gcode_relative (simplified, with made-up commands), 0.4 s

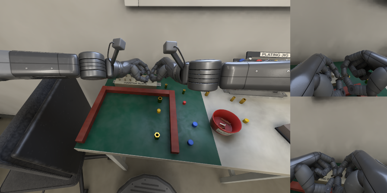R 522 36 113, 14 70 -70, 99 -9 10, 0, tips 18 35 106, 19 53 108, 7 44 66, -10 41 58, -21 40 53. L 521 39 103, 1 -76 -65, -100 -1 0, 1, tips 18 -34 106, 19 -55 107, 7 -45 62, -10 -43 56, -22 -41 51. Base. Camera 161 11 407, 64 9 -76, 12 -99 -2

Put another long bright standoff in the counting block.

T1 M100 (middle) 0.0 0.5 -1.5
T1 M100 (ring) -0.4 0.8 -1.0
T1 M100 (little) -0.3 0.6 -1.2
T2 G91 G1 X0.0 Y0.0 Z0.0 A0.0 B0.0 C0.0 S10.1
T2 M100 (thumb) -0.1 3.8 -0.1
T2 M100 (index) -1.0 -7.3 0.1
T2 M100 (middle) 0.0 0.7 7.0
T2 M100 (ring) 0.2 2.0 6.4
T2 M100 (little) -0.3 0.7 3.9
